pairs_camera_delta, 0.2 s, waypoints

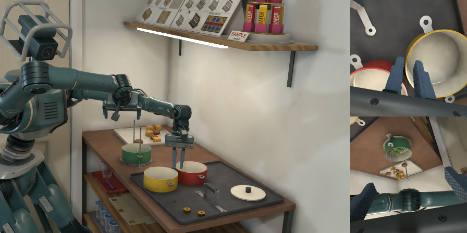R -201 -4 1677, -9 49 87, -100 -3 -9, 110. L 11 192 1733, -7 100 6, -99 -8 8, 17. Base. Camera 725, 5 -97 -26

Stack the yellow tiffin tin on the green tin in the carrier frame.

R: position x=+0 y=+0 z=+0 | L: position x=+0 y=+6 z=+1 rotation rx=-0.1 ry=+0.1 rz=-0.1 | base forward=+0 left=+0 turn_left=+0.0
